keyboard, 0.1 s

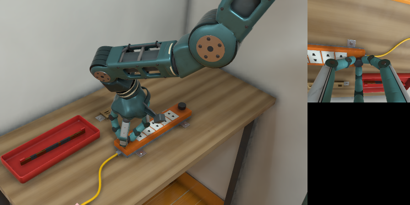R -37 686 734, -10 99 -3, -92 -11 -37, 18, tips 0 -18 152, 15 8 152, -15 9 151. Base. Camera 733, 3 61 79, 100 -5 0

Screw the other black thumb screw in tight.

> e12 x15
